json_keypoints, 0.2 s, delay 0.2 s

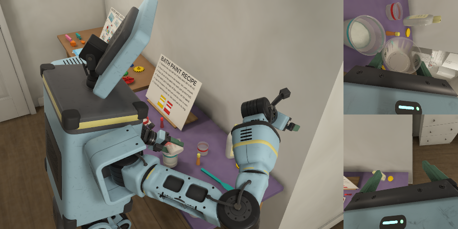R 560 -309 486, 80 17 -58, 21 -98 1, 110. L 360 49 146, 77 -36 -52, 34 -46 82, 71. Base. Camera -165 -832 1127, 39 69 -61, 87 -49 0
{"right": {"points": [463.6, -329.2, 554.8, 545.8, -245.3, 485.2, 573.4, -372.4, 486.2]}, "left": {"points": [267.6, 92.2, 208.3, 376.1, 28.4, 183.1, 344.8, 70.0, 108.1]}, "base": [0.0, 0.0, 0.000]}

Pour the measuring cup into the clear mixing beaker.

{"right": {"points": [463.4, -329.4, 555.3, 545.6, -245.6, 485.7, 573.2, -372.6, 486.7]}, "left": {"points": [265.9, 45.8, 225.7, 373.9, -2.6, 176.6, 342.8, 64.6, 124.9]}, "base": [-0.1, 0.2, 0.000]}
